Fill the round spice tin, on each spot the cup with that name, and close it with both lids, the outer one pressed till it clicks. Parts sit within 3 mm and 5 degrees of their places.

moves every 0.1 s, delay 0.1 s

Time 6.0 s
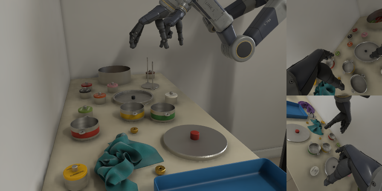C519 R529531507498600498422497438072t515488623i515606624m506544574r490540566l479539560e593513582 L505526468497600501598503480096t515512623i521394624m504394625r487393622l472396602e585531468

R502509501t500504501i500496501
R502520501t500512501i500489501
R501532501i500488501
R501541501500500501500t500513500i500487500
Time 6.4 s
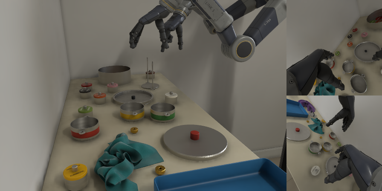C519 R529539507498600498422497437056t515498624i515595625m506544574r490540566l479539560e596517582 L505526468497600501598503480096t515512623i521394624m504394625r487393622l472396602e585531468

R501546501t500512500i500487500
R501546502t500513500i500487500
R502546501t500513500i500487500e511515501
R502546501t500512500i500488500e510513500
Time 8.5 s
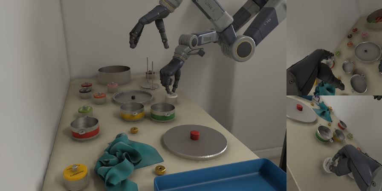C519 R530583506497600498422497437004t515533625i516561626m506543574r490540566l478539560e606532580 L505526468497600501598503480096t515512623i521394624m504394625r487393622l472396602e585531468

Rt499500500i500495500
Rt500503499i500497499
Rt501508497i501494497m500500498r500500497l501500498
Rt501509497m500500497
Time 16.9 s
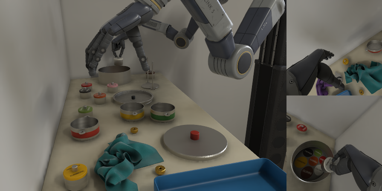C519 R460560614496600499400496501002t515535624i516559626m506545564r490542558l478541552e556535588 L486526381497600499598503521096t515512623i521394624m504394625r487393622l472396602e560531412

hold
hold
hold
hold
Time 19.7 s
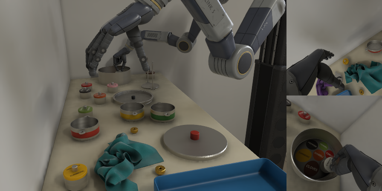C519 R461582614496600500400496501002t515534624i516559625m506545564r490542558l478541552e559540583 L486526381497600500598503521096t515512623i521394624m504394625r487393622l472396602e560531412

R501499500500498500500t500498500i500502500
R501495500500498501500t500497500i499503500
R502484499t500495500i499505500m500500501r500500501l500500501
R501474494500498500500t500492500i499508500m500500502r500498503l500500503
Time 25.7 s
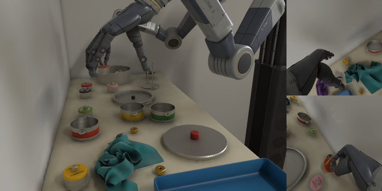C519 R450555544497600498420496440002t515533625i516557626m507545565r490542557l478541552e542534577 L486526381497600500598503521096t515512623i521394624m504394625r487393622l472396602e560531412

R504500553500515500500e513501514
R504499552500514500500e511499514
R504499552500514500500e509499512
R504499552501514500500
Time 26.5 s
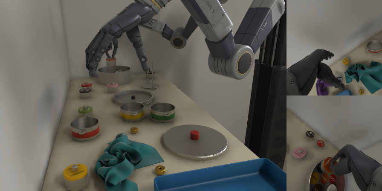C519 R453556587497600499403496475002t515533625i516557626m507545565r490542557l478541552e550534585 L486526381497600500598503521096t515512623i521394624m504394625r487393622l472396602e560531412

R503510527501505500500
R502510512500502500500
R501506503
R501502499
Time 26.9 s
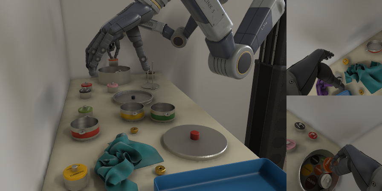C519 R454560600497600499401497484002t515533625i516557626m507545565r490542557l478541552e551533587 L486526381497600499598503521096t515512623i521394624m504394625r487393622l472396602e560531412

Rt502509498i501492498
hold
hold
hold
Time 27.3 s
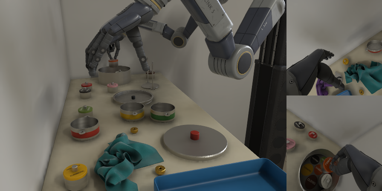C519 R454561600497600499401497484002t515534625i516558626m507545565r490542557l478541552e551534587 L486526381497600499598503521096t515512623i521394624m504394625r487393622l472396602e560531412

hold
hold
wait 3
R503508499
R504519500
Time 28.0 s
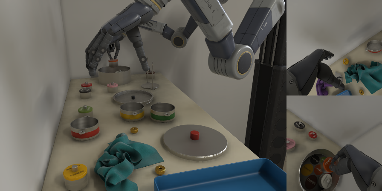C519 R454561600497600499401497484002t516534625i516558626m507545565r490542557l478541552e551534587 L486526381497600499598503521096t515512623i521394624m504394625r487393622l472396602e560531412

R503529500
R502534500e505506495
R501533499e504505496
R501529500
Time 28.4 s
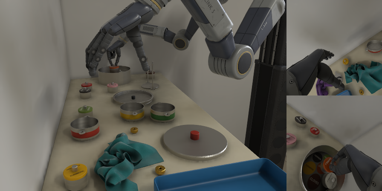C519 R454572600497600499401497484002t516534625i516558626m507545565r490542557l478541552e554537584 L486526381497600499598503521096t515512623i521394624m504394625r487393622l472396602e560531412

R501520500
R502511500
R502504500
R501501500
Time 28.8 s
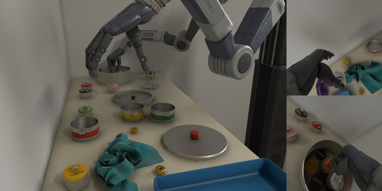C519 R454582600497600499401497484002t516534625i516558626m507545565r490542557l478541552e555538583 L486526381497600499598503521096t515512623i521394624m504394625r487393622l472396602e559531412

hold
R501499499
hold
hold
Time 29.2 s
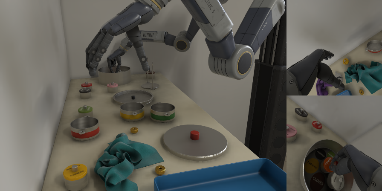C519 R454582600497600499401496484002t516533625i516557626m507545565r490542557l478541552e554538583 L486526381497600499598503521096t515512623i521394624m504394625r487393622l472396602e559531412

R501499499500501500500t500506498i501493498
R501498499500502500500t500502499i500498499
R501498500500502500500t500499500i500501500
R501496500500502500500t501498500i500502500
R501487500t500497500i499503500
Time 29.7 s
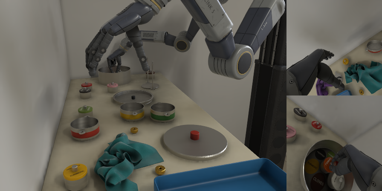C519 R454582600497600499401497486004t515532625i516559626m507545565r490542557l478541552e555539582 L486526381497600499598503521096t515512623i521394624m504394625r487393622l472396602e559531412

R501477497t500496500i499504500
R500472484t499491500i499511500m500498503r500499504l500500502
R499474468t500494499i500509499m500498504l500499503
R497484455i500506499m500498505
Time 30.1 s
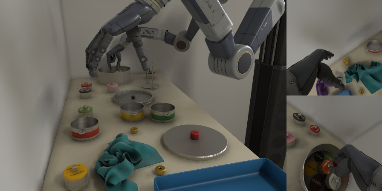C519 R454574598497600499401496487011t515527625i515564626m507544565r490542558l478541552e554538583 L486526381497600499598503521096t515512623i521394624m504394625r487393622l472396602e559531412

R496493449r500500502l501498504
R497498447m499501505r500500502
R497499448t500501501m499500502r500500502l501499503e496504488
R497500448m500500502r500500502e494502489
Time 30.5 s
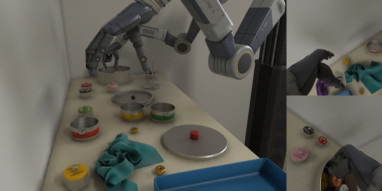C519 R452570577497600499401497487017t515524624i515570625m507542571r490541562l479539557e553541577 L486526381497600500598503521096t515512623i521394624m504394625r487393622l472396602e559531412

R496499449500499501500m500501502r500500502l500500502
R496499448r500500502
R496499448
R497500448r500499501
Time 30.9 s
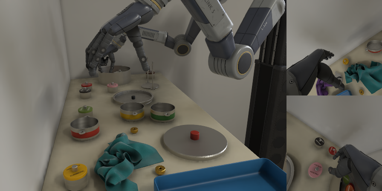C519 R449570551496600499401496486017t515525625i515570625m506543574r490541565l479539559e549542570 L486526381497600499598503521096t515512623i521394624m504394625r487393622l472396602e560531412

R496500448500499500500r500499501
R496499449
R496499449e481492485
R497499449
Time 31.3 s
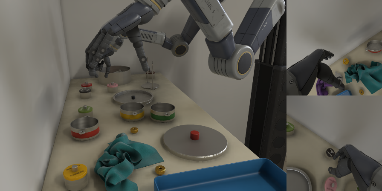C519 R446570529497600500401496486017t515525625i515570625m506543574r490540566l479539559e542540563 L486526381497600500598503521096t515512623i521394624m504394625r487393622l472396602e560531412

R497499449
R497499449
R496499448
R496499449500499500500
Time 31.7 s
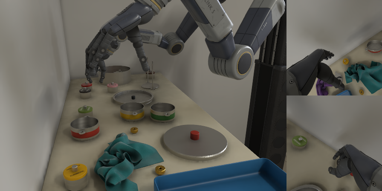C519 R444570509497600500401496486017t515525625i515570625m506543574r490540566l479539559e536537556 L486526381497600500598503521096t515512623i521394624m504394625r487393622l472396602e559531412

R497499449
R497499449
R497501450e484478466
R497509456
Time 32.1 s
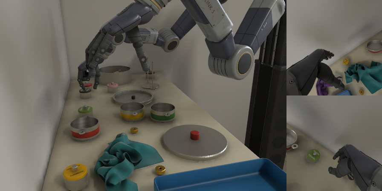C519 R441570483497600500401497485017t515525625i515570625m506543574r490540566l479539559e526528539 L486526381497600500598503521096t515512623i521394624m504394625r487393622l472396602e560531412

R497517464
R499519479
R501514493499499501500
R501508501
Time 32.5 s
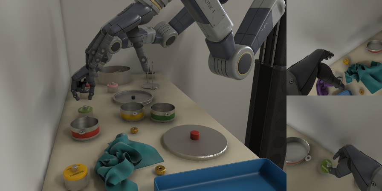C519 R440576470497600500401497485017t515525625i515570625m506543574r490540566l479539559e525523530 L486527380497600500598503521096t515512623i521394624m504394625r487393622l472396602e560531412

R501503503
hold
hold
hold
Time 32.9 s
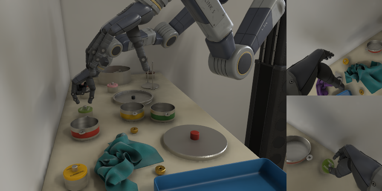C519 R440579470496600499401496484017t515525625i515570625m506543574r490540566l479539559e525524530 L487526381497600500598503521096t515512623i521394624m504394625r487393622l472396602e560531412

hold
hold
R502499503
hold
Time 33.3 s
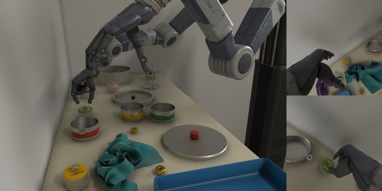C519 R440579470496600499401496484017t515525625i515570625m506543574r490540566l479539559e525524530 L486526380497600500598503521096t515512623i521394624m504394625r487393622l472396602e560531412

hold
R501499501
hold
R501500501t500506500i500496500
R501505501i500495500
R501510501t500506500i500495500
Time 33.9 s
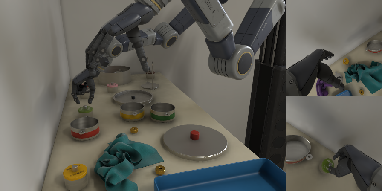C519 R440580470496600499401496484011t516529625i515567625m506543574r490540566l479539559e526525530 L486526380497600500598503521096t515512623i521394624m504394625r487393622l472396602e560531412

R501510502t499506500i500495500
R502506502t499505500i500495500
R502503501t500506500i501495500
R501500501t500506499i500494500
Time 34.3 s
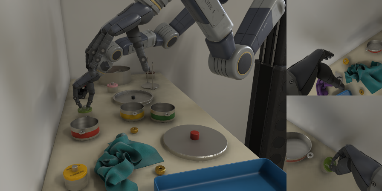C519 R440583470496600499401496484003t515535625i516562626m506543574r490540566l479539559e526525529 L486526380497600500598503521096t515512623i521394624m504394625r487393622l472396602e560531412

Rt500502499i500498499
Rt501506498i501494498m500500499r500500499l500500499
Rt501508497i501492497m500500497r500500497l501500497
Ri501493498
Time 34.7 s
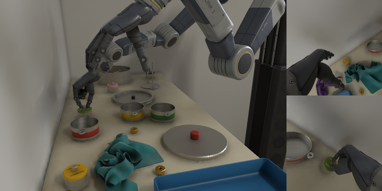C519 R440584470496600499401496484001t515536625i516560625m506544573r490540565l479539558e526525529 L486526380497600500598503521096t515512623i521394624m504394625r487393622l472396602e560531412

Rm500500497r500500497l501501497
Rm500500497r500500497l501500497
R502497501m500500497r500500497l500500498
R501486501m500500497r500500497l500501498
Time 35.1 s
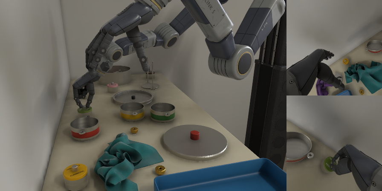C519 R440583470496600499401496484001t515536624i516560625m506544570r490540561l479539555e526525529 L486526380497600500598503521096t515512623i521394624m504394625r487393622l472396602e560531412

R500473503500501500500
R500461511500506500500m500500497r500501498l500501499
R501455522500511500500
R501461536500514500500m500500497l500501499
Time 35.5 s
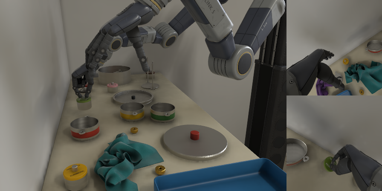C519 R440568474496600499400496492001t515536624i516560625m506544566r490541559l479540553e525524533 L486526380497600500598503521096t515512623i521394624m504394625r487393622l472396602e560531412

R500473547500515500500m500501498r499501499e498503524
R500485554500516500500
R500493557500516499500
R500498557500517499500
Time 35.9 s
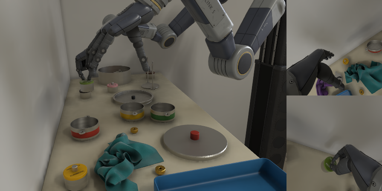C519 R440560496496600500401496516001t515536624i516560625m507545564r490542558l478541552e526528544 L486526381497600500598503521096t515512623i521394624m504394625r487393622l472396602e560531412

R500499557500518500500
R500499557501519500500
R500500557501519500500e503502517
R499500556500519500500
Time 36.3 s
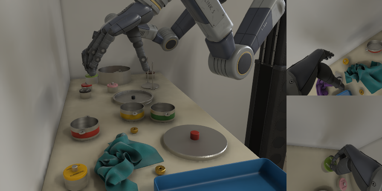C519 R440560518496600501408496539001t515536624i516560625m507545564r490542558l478541552e529531550 L486526381497600500598503521096t515512623i521394624m504394625r487393622l472396602e560531412

R500499556500519499500
R500499556500519499500
R499499556501519500500
R500499556501518500500
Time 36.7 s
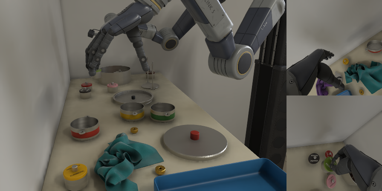C519 R440560542497600502423497564001t515536624i516560625m507545564r490542558l478541552e531532557 L486526381497600500598503521096t515512623i521394624m504394625r487393622l472396602e560531412

R500499556500518500500
R500499556500518500500e496492515
R500499556501517500500
R500499557501516500500
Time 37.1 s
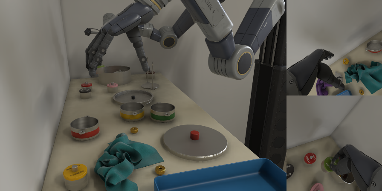C519 R440560570498600503446497584001t515536624i516560625m507545564r490542558l478541552e530529564 L486526381497600500598503521096t515512623i521394624m504394625r487393622l472396602e560531412

R500499556500515500500
R500498553500514500500
R500498549501512501500
R500499537501507501500
